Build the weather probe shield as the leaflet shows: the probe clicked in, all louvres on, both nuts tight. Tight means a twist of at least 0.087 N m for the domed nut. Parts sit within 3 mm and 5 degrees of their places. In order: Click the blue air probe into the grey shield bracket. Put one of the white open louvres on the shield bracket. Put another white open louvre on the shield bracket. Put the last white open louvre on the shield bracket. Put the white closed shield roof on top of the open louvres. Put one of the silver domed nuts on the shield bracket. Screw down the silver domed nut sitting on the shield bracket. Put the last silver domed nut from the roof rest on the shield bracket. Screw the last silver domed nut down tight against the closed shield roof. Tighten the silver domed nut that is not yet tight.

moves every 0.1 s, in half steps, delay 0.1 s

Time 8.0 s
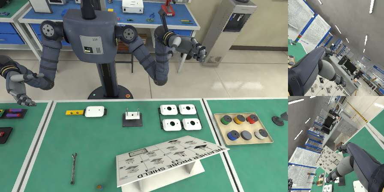C554 R403612336600497491492526404096t515488623i521606624m504606625r487607622l472604602e353680400 L545574351483503401407531517096t515512623i521394624m504394625r487393622l472396602e542661404

hold
R501498502
R505496504500498497500
R510488507501494492500e497498500
R517480513505490486500e492496499
R520474517507486482500e489494495
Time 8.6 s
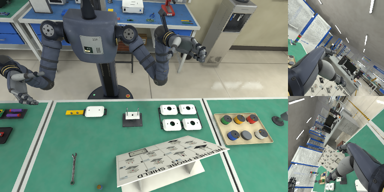C554 R404610337600493494496527404096t515488623i521606624m504606625r487607622l472604602e354680400 L545574351483503402407531517096t515512623i521394624m504394625r487393622l472396602e542661404

R526468526511482477500e489494495
R530462530514478472500e488492497
R532456536518474467500e485490496
R531450542524468462500e484490495
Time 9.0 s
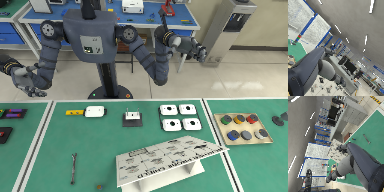C554 R410602343597475506515535407096t515488623i521606624m504606625r487607622l472604602e351678399 L545574351483503402407531517096t515512623i521394624m504394625r487393622l472396602e542661404

R530448548530464460500e481486494
R528446549538460460500e478484494
R524446550547454459500e478484494
R517446547555450460500e478482494
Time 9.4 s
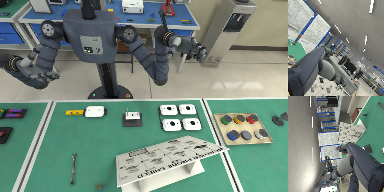C554 R416589354581445521550546427096t515488623i521606624m504606625r487607622l472604602e347675398 L545574351483503402407531517096t515512623i521394624m504394625r487393622l472396602e542661404

R512446543562446460500e476482495
R508450534570444461500e474480494
R505454524580440464500e474480494
R501460512588436468500e474478494
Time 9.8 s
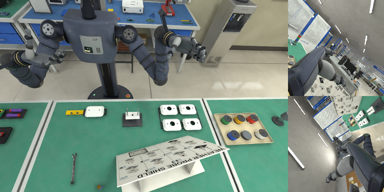C554 R417578362556419516581551471096t515488623i521606624m504606625r487607622l472604602e342671396 L545574351483503402407531517096t515512623i521394624m504394625r487393622l472396602e542661404

R500468500595436470500e475478496
R500466476596442469500e471470491
R500464446598452468500e473456483
R500470418596464469500e469446481
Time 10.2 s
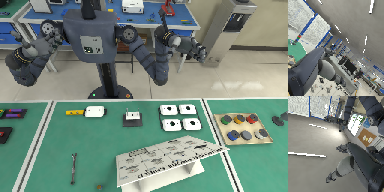C554 R417569358535412469587519546096t515488623i521606624m504606625r487607622l472604602e336666395 L545574351483503402407531517096t515512623i521394624m504394625r487393622l472396602e542661404

R499486407596474472500 L500500500
R494504400597482474500
R489524397597488474500
R484542397596494472500
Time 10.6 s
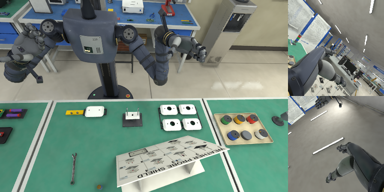C554 R416568336530446421575462554096t515488623i521606624m504606625r487607622l472604602e329653391 L545574351483503401407531517096t515512623i521394624m504394625r487393622l472396602e542661405

R475560402595502470500
R467572410593508472500
R457582420589514472500e471446504
R448588432584520473500e469444508
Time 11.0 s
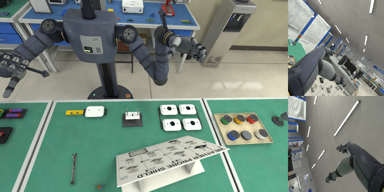C554 R410584314523505403563423511096t515488623i521606624m504606625r487607622l472604602e323642390 L545574351483503401407531517096t515512623i521394624m504394625r487393622l472396602e542661405

R439592448579526472500e473448510
R434590461573530474500e474452512
R432586475567534476500e478460511
R432580488559534479500e481466511
